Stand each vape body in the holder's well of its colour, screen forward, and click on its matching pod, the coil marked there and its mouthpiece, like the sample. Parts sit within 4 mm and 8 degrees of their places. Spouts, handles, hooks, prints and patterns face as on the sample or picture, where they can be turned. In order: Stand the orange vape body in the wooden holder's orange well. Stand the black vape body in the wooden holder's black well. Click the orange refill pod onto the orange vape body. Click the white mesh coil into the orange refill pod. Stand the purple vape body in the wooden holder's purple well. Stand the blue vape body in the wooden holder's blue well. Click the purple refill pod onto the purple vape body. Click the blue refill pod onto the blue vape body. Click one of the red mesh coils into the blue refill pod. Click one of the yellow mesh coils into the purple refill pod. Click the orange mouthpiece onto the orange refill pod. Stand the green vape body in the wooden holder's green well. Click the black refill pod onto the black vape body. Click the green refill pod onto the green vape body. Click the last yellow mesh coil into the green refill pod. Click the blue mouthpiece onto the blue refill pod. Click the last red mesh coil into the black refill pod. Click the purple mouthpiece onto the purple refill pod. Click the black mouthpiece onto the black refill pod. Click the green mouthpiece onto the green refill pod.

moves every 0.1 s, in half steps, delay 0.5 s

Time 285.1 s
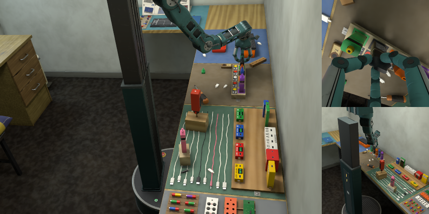C538 R596758681500600500481500402020t500485651i517510651m483510651e535699631

Rt500521488i471483481m529483481
hold
hold
R495520497498500502500t500511494i484491492m516491492
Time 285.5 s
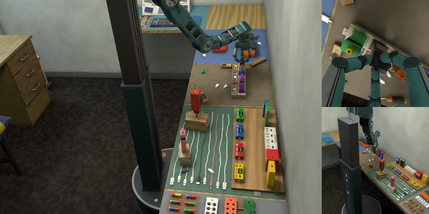C538 R596758681501600501481501402020t500485651i517510650m483510650e535699631

R500506498t500499500i499500500m501500500
R500504500500498502500i501500500m499500500
R500504500t500499500
R498504498500500500500t500498500i501500500m499500500
Rt500497500i501501500m499501500
Rt500497500i502501500m498501500
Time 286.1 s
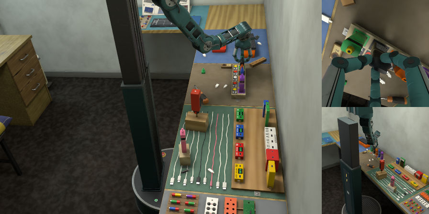C538 R595758681501600501481502402020t500485651i517510651m483510651e535699631

Ri502501500m498501500
hold
Rt500497500m500500501
R500492500t500491501i506503501m495503501
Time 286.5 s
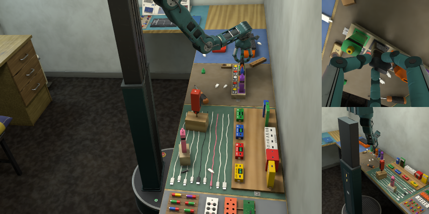C538 R596758681500600501482501402025t500482651i519511651m481511651e534700631

R500482500t500485501i511506501m490506501
R498464502t500482501i515509501m485508500
R495444505500498498500t500485501i513507501m487508501
R482440511497498496500m491505500
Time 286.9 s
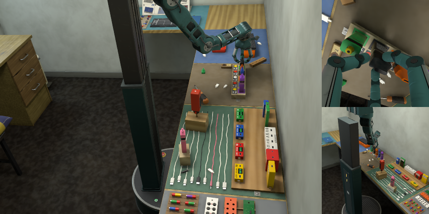C538 R596759681500600501482501402030t500480651i521512651m479512651e534700631

R460454519497496496500
R435480527498496498500
R414506532498496500500
R402526536
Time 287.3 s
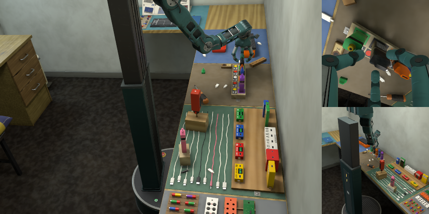C538 R595755681500600501482501402054t500465652i531518652m470517652e534700631

R399540539498498500500
R403550538500496502500
R405556538
R406560535
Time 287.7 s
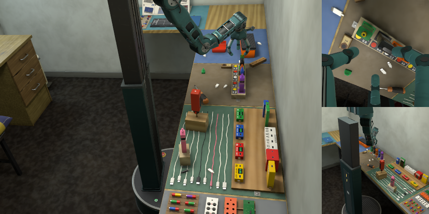C538 R586746685503600500484500401072t500456653i538522653m462522652e526703632

R408560535502496502500
R414558534
R424554528
R443544521500498502500
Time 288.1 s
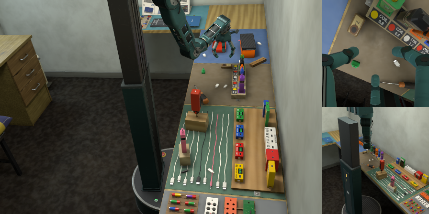C538 R567753692502600499487499401072t500456653i538522653m461522652e517707630

R466532514
R485518506
R496508501
hold
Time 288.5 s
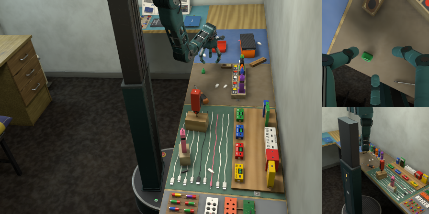C538 R548765700501600500489500401072t500456653i538522653m461522652e508709628

hold
R500500500
R500508500t500506500i495497500m505497500
R500522500500502502500t500511500i490494500m509495500
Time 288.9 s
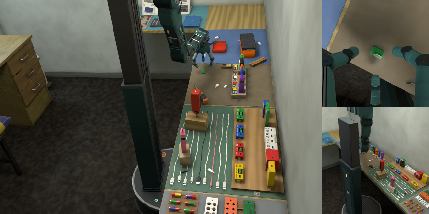C538 R540772703501600500490500401072t500456653i538522653m461522652e505710628

R500534500t500512500i489494500m510494500
R500538500t500513500i489494500m510494500
R500536500t500513500i489494500m510494500
R500530500t500513500i489494500m510494500
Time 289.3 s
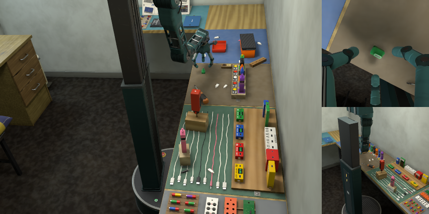C538 R540773703501600500490500401072t500456653i538522653m462522652e505710628

R500522502t500506500i490494500m510494500
R500514502t500505500i495497500m504498500
Ri496498500
Rt500504498i495497497m504498498
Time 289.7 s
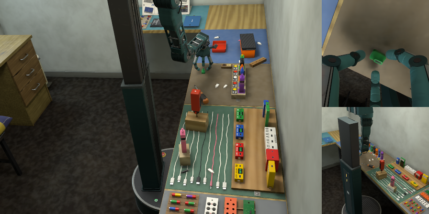C538 R540780703499600500489500401043t500472653i526515653m473516652e506710629

R498504498t500506497i491495495m508495496
Rt500508496i489494494m511493495
hold
Ri489494495m511494495
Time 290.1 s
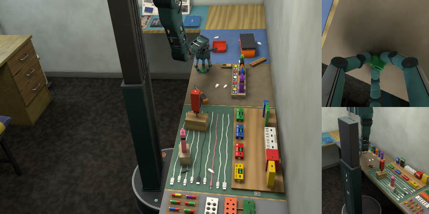C538 R540783703500600500489500401024t500481653i517510653m481511653e507709630

hold
R500498498
R500488498
R506472497
R516456497
R536446496500502500500
R562442492
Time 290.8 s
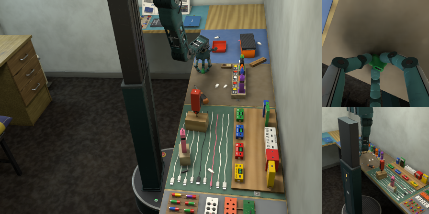C538 R540784703500600500489500401021t500483652i516509652m482511652e507709630

R580444491500502500500
R589446490500504500500
R593446489
R593448487498504500500
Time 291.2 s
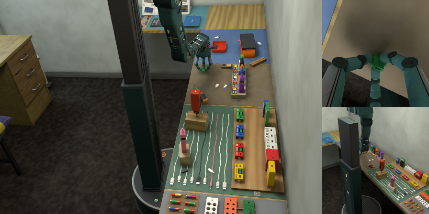C538 R541778703500600500489500401021t500483652i516509652m482511652e506709629

R593448487498504500500
R593450487
R593450487500504498500
R593452489
